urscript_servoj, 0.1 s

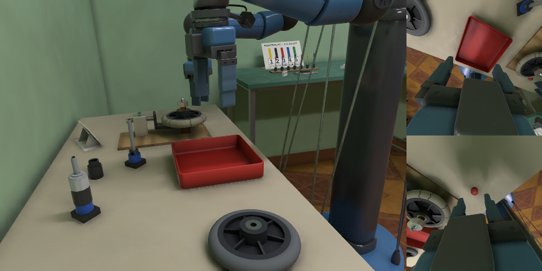R joints 0 -10 104 0 -94 51, 377 -217 69, 0 0 -100, -78 -63 0, 46. L joints -12 13 96 0 -109 12, 500 129 167, 0 0 -100, 0 -100 0, 94. Torso joints 785. Base. Camera 754 642 298, -38 -86 -35, -90 42 -6
servoj([0.0029, -0.1664, 1.8125, -0.0010, -1.6414, 0.8904]) # right
rq_move(129) # right
servoj([-0.2030, 0.2214, 1.6751, 0.0000, -1.8964, 0.2031]) # left
rq_move(0) # left
set_torso([0.785])
set_base([0.000, 0.000, 0.0000])

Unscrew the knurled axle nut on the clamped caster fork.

servoj([-0.0236, -0.1322, 1.9289, 0.0034, -1.7997, 1.3452]) # right
servoj([-0.2025, 0.2228, 1.6722, 0.0002, -1.8954, 0.2026]) # left
set_base([0.000, 0.000, 0.0003])
